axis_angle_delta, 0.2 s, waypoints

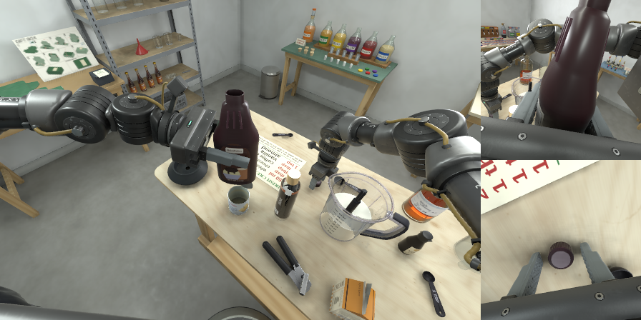R 634 -256 15, -1 0 -100, 71 -71 0, 56. L 397 20 418, -12 -98 -17, -99 13 -1, 52. Base. Head 5 49. Camera 129 7 693, 66 6 -75, 9 -100 0

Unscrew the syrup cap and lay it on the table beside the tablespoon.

right position: 0.0 0.0 0.0
left position: -0.1 0.0 0.1; gripper: 4.8
base: 0.0 0.0 0.0
